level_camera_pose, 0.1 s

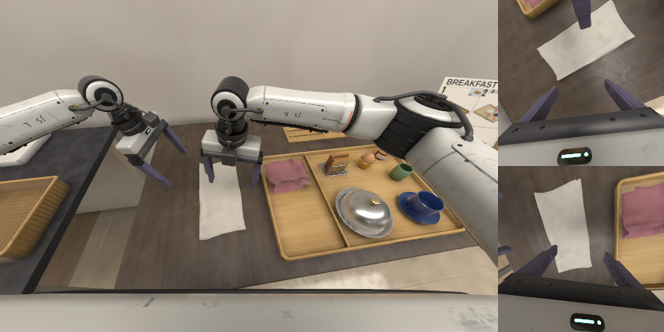R -49 418 275, -7 100 -2, 99 6 -13, 116. L -241 425 337, 24 97 4, -19 9 -98, 116. Base. Head 0 52. Camera 1360, 0 78 62, 100 0 0
R488605319493600498599506487116 L440606334524597504481509402116 B500500500 E500500

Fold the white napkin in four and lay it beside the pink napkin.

R487606320492600497596507471116 L442608332524597503487507401116 E501500
